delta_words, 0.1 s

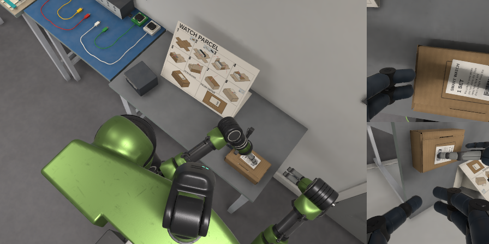R 417 1169 271, -26 75 61, -69 -58 43, 15, tips 0 -16 145, 12 15 146, -12 15 147. L 241 1280 412, 5 98 19, 78 8 -63, 97, tips 0 91 137, 12 -23 131, -12 -25 131. Base. Camera 1349, 1 92 39, 100 -1 0

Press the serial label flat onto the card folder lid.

R right 0 open 1t500500500i500500500m500500500 L left 12 down 2 away 9 tipaway 1 tipleft 1 close 14t500497502i500500499m500500500 B500500500
